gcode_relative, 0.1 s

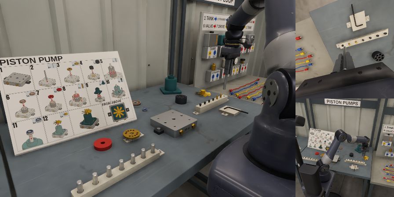R 412 -388 160, 2 0 -100, 1 100 0, 11. Base. Camera -19 519 352, 70 -62 -34, -66 -75 1

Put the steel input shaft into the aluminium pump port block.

G91 G1 X-1.0 Y20.8 Z-0.9 A0.0 B0.0 C0.0 S0.2
